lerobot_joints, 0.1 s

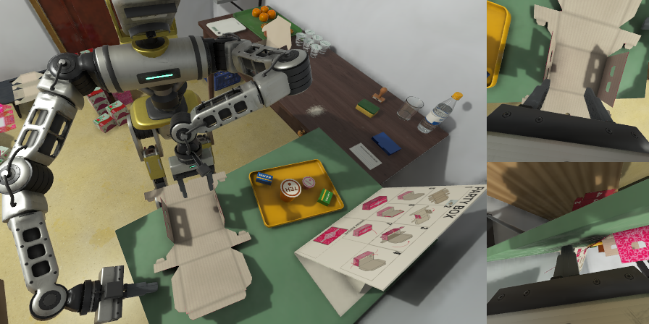R joints 69 32 -79 43 141 -68 87, 597 -153 866, 11 86 -50, -99 12 0, 0. L joints 112 18 -110 116 85 -71 98, 396 23 939, 31 0 -95, 0 -100 0, 66. Torso joints 378. Base. Camera 735 -5 1570, -51 25 -82, 34 94 7
{"right_j1.pos": 69.1, "right_j2.pos": 32.0, "right_j3.pos": -79.3, "right_j4.pos": 42.8, "right_j5.pos": 140.8, "right_j6.pos": -68.2, "right_j7.pos": 86.7, "right_grip.pos": 0, "left_j1.pos": 112.1, "left_j2.pos": 17.7, "left_j3.pos": -110.3, "left_j4.pos": 115.9, "left_j5.pos": 85.0, "left_j6.pos": -71.3, "left_j7.pos": 98.4, "left_grip.pos": 60, "t1.pos": 377.7, "forward.pos": 0.0, "left.pos": 0.0, "turn_left.pos": 0.0}

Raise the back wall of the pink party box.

{"right_j1.pos": 69.1, "right_j2.pos": 32.0, "right_j3.pos": -79.3, "right_j4.pos": 42.8, "right_j5.pos": 140.9, "right_j6.pos": -68.2, "right_j7.pos": 86.7, "right_grip.pos": 0, "left_j1.pos": 108.6, "left_j2.pos": 14.4, "left_j3.pos": -107.2, "left_j4.pos": 106.8, "left_j5.pos": 95.2, "left_j6.pos": -73.1, "left_j7.pos": 90.2, "left_grip.pos": 60, "t1.pos": 377.6, "forward.pos": -0.2, "left.pos": 0.0, "turn_left.pos": 0.0}
